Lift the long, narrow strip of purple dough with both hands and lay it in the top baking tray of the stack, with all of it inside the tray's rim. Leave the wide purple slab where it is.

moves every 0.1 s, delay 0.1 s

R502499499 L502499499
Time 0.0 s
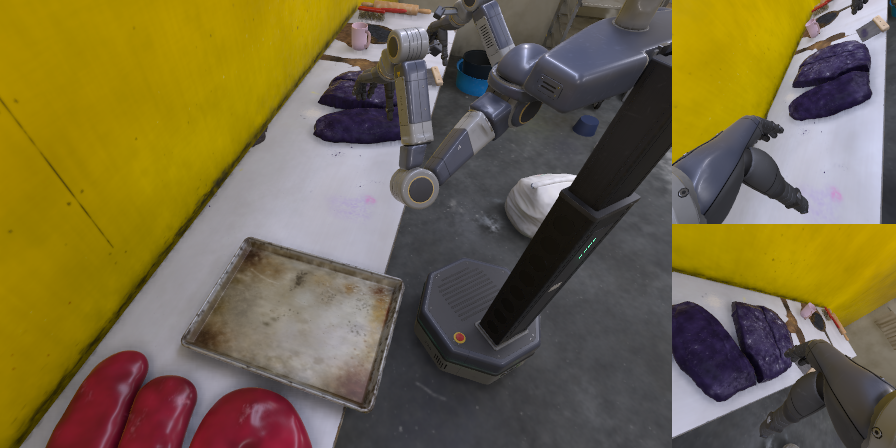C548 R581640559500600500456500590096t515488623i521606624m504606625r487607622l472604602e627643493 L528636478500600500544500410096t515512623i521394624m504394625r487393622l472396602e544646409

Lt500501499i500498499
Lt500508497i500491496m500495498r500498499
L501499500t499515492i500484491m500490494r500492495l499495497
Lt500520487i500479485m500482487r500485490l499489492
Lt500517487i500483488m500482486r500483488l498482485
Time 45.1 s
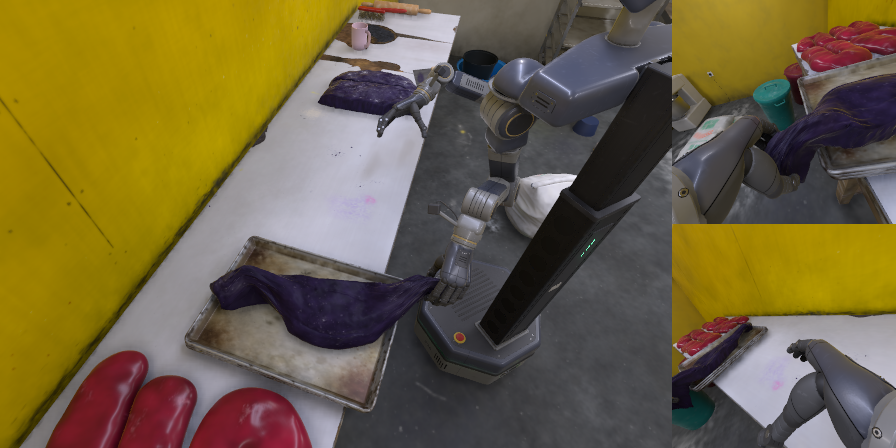C548 R551671493492557418400495506096t516480618i521614620m504614621r487615617l472612597e653673525 L556699373462592496510508599040t515482625i521427625m504428625r488427622l473427609e623692453

Lt500495500i500505500m500505500r500505500l500505500
Lt500495500i500505500m500505500r500505500l500505500
Lt500494500i500506500m500505500r500505500l500505500
Lt500494499i500502499m500505500r500505500l500505500
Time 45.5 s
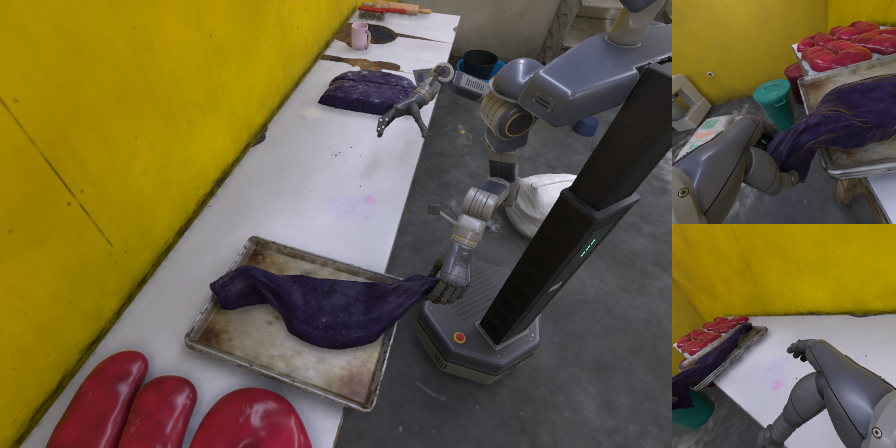C548 R551671493492557418400495506096t516480618i521614620m504614621r487615617l472612597e653673525 L556699373462592496510508599032t515478625i521428626m504435625r488434622l473433609e623692453

Lt500492499i500502499m500505500r500505500l500505500
Lt500492499m500505500r500505500l500505500
Lt500496500i500502500m500505500r500505500l500505500
Lt500498500m500505500r500506500l500505500
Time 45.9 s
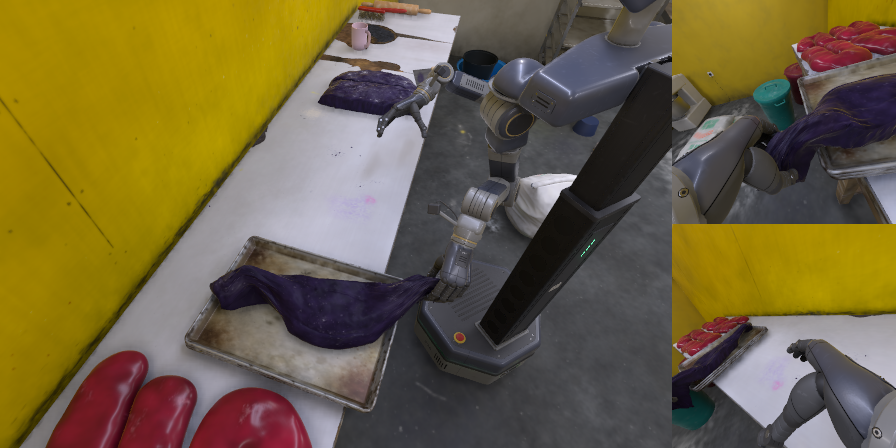C548 R551671493492557418400495506096t516480618i521614620m504614621r487615617l472612597e653673525 L556699373462592496510508599027t515476625i521427626m504440626r488438622l473440609e623692453

Lt500498499m500506499r500506499l500505500
Lm500507499r500507499l500505500
Lm500507499r500507499l500505500
Lm500507499r500507499l500505500
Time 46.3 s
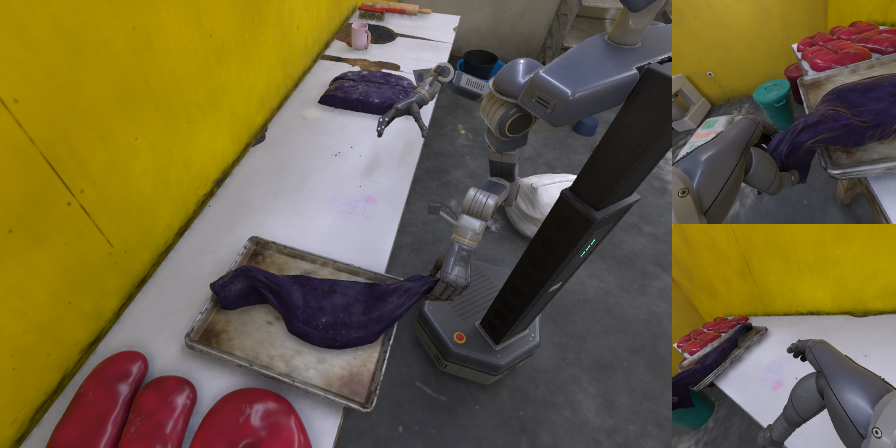C548 R551671493492557418400495506096t516480618i521614620m504614621r487615617l472612597e653673525 L556699373462592496511508599027t516478625i521429626m504443626r487443623l472446609e623692453

Lt500489498i500505499m500503498r501500499l500499500
Lt501475494i500512497m500506496l500494500
Lt502463487i499518495m501510494r501500499
Lt503461485i499520494m501511494
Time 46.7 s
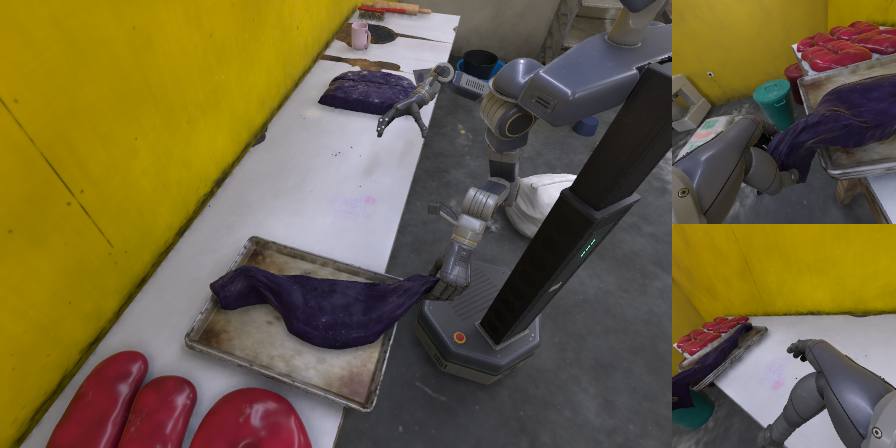C548 R551671493492557418400495506096t516480618i521614620m504614621r487615617l472612597e653673525 L556699373462592496510508599023t516475625i521430625m504445626r488443622l473445609e623692453

Li499520494m501512494l500499500
Li499521494r500503499l500501500
Lt502467486m500512495
Lm500512495l500502500
Li500521494r500503500
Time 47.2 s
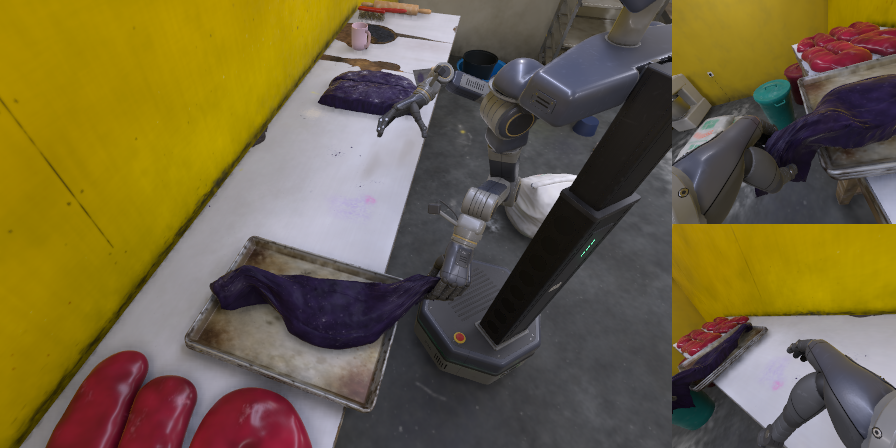C548 R551671493492557418400495506096t516480618i521614620m504614621r487615617l472612597e653673525 L556698373462592496510508599016t518469624i520431625m504446625r487444622l472443609e623692453

Lt502466485i500522493m502512494r500504500l500502500
hold
hold
L501495499m499510495
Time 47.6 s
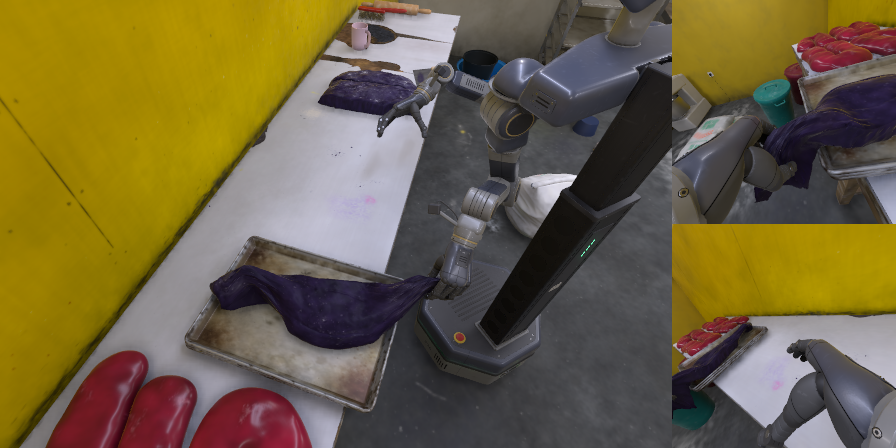C548 R551671493492557418400495506096t516480618i521614620m504614621r487615617l472612597e653673525 L556699373462592496510508599010t519466623i520432625m506450625r487446622l473445609e623692453

L500489499
L498480499
L497471500499501499500i500522494r502507497l500501500
L494463500499502498500i501523493m500508496
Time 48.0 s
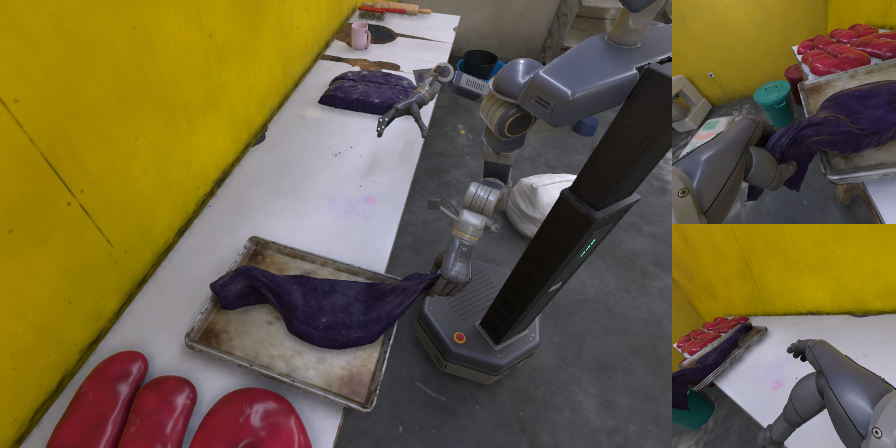C548 R551671493492557418400495506096t516480618i521614620m504614621r487615617l472612597e653673525 L555693373462593496511508599008t519465623i519431625m504452624r487447622l473446609e617694452

L491459499499502497500
L488459499499502497500t500470486i501524492m501507497r500502499l500501500
L485460499499503496500t499469486i500525492m502506498l500502500
L483461499498503496500r500499501e443480477
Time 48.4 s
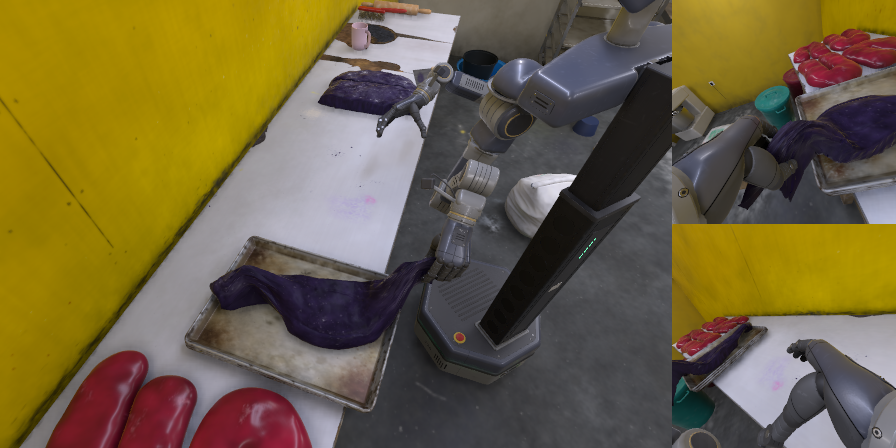C548 R550671493492557418400495506096t516480618i521614620m504614621r487615617l472612597e653673525 L550677373468595496515509599005t521464623i520432626m504456622r488452619l473447609e583694446

L481463499497503496500t499469485i501525491m501506497l500502500e457478480
L479466499497504495500i501525491m499507497e462478483
L476468500497505494500t499468484e467478486
L473472500497505493500i500525491l500501500e472479489
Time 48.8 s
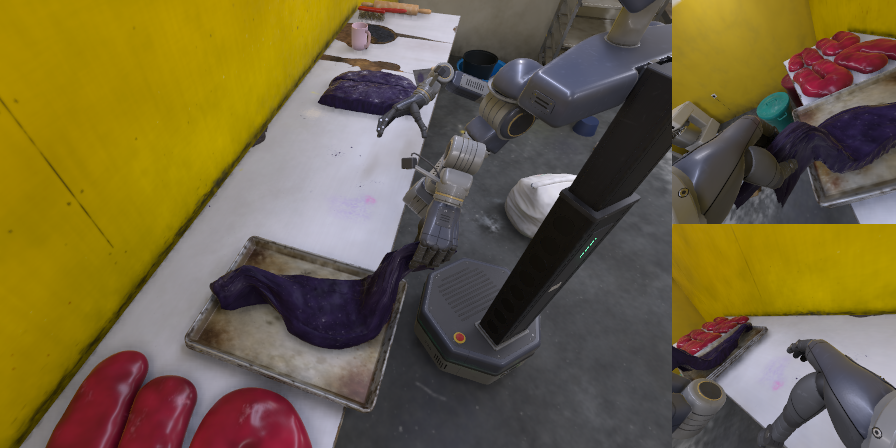C548 R551671493492557418400495506096t516480618i521614620m504614621r487615617l472612597e653673525 L541663372478597494521510597004t521464623i520432627m506457623r488450620l473449609e561684437

L472474499497506493500e475480492
L471477499497506493500e475479500
L470480500497506492500r500501500e474478510
L468483501497506492500m499504498e477480514
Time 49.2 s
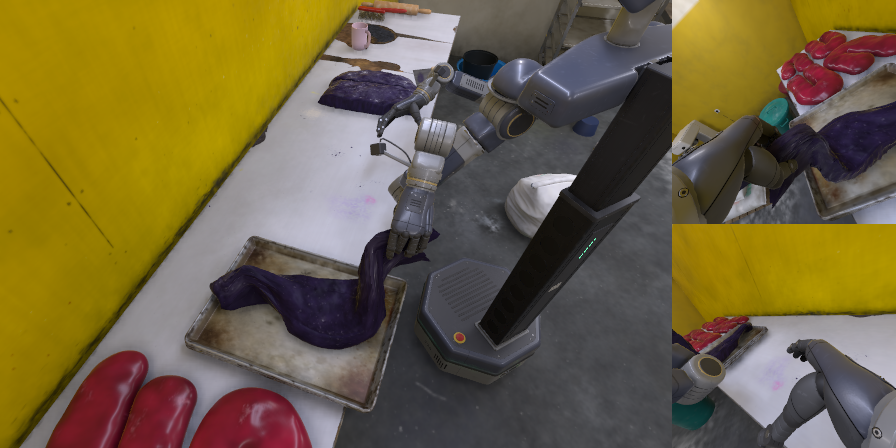C548 R550671493492557418400495506096t516480618i521614620m504614621r487615617l472612597e653673525 L528654372492599491531511595003t520464624i521433627m506458622r488450620l473450609e550674434

L467486500497506492500e483483508
L466490499497506492500r500501500e489487503
L466492499497507492500i500525491
L466495500497506492500
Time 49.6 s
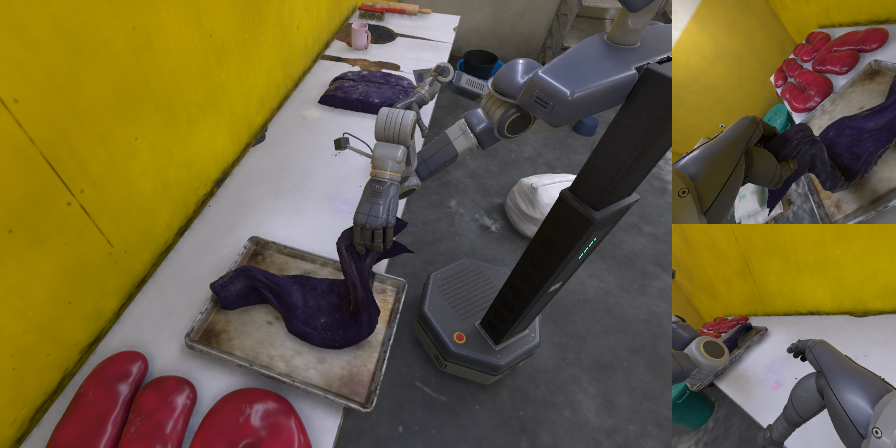C548 R550671493492557418400495506096t516480618i521614620m504614621r487615617l472612597e653673525 L513650372506599487540509591003t520464624i520434626m506459622r488452620l473450609e542666437

L466499500496506492500t500467484r500501500
L466502500496506492500l500501500
L466505500497506492500
L467508499497506493500r500501500
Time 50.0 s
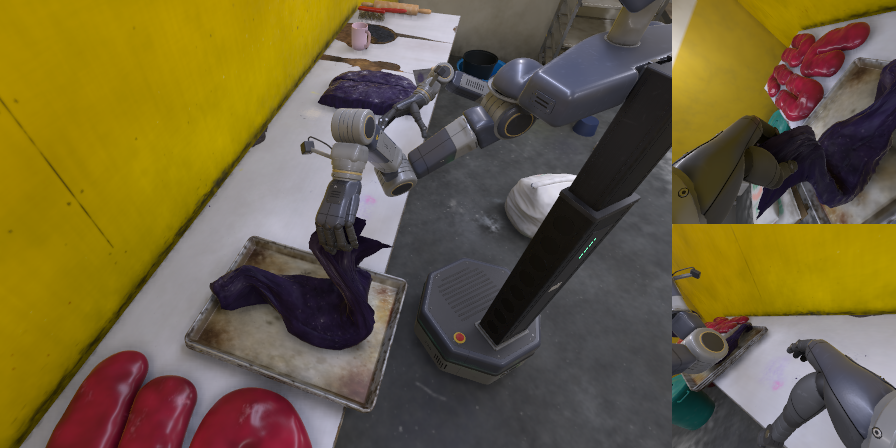C548 R551671493492557418400495506096t516480618i521614620m504614621r487615617l472612597e653673525 L498651372520596481550507587003t520465624i521436626m506457622r488453620l473450609e539661437

L468511499497505493500
L469515499498505494500
L470518499498505495500m499506497
L472522499498504496500
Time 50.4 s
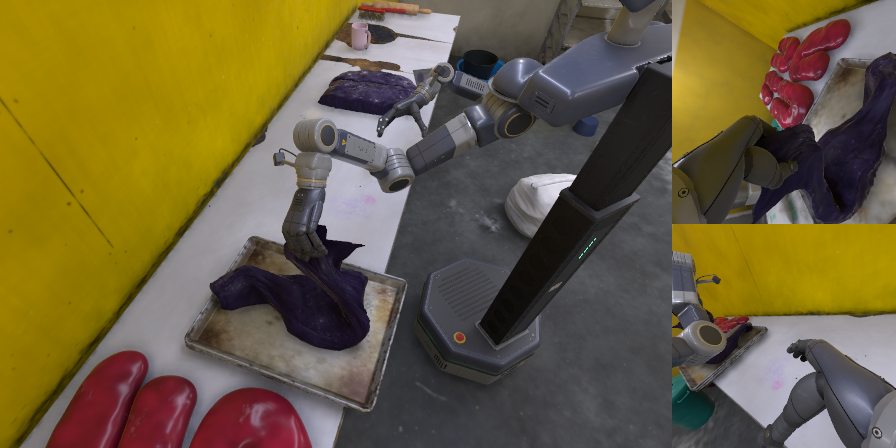C548 R551671493492557418400495506096t516480618i521614620m504614621r487615617l472612597e653673525 L484657371531592476556503583004t520465624i521437626m506456623r488454619l473451609e536657436

L473525499498504496500
L475529499499503497500e500498493
L477532499499503499500t500465483
L482531498499502500500
